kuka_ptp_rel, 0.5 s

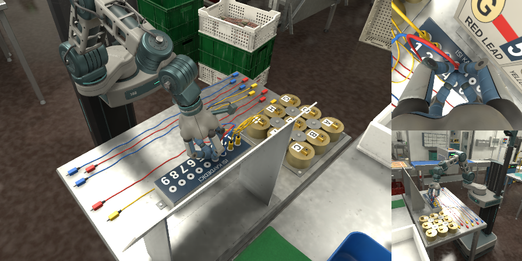R joints 60 -67 26 95 -10 41 105, 618 -35 77, 27 17 -95, 3 -99 -17, 8, tips 0 -18 155, 17 0 155, 0 9 151, -9 0 151. Torso joints 561. Base. Camera 1009 -427 717, -53 46 -71, 66 75 -1

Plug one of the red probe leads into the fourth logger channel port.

PTP_REL {A1 -0.11, A2 -0.14, A3 0.86, A4 0.55, A5 0.56, A6 -1.40, A7 -0.15}
GRIP(0.0)
SET_index({index_x -1.0, index_y 0.0, index_z -0.7})
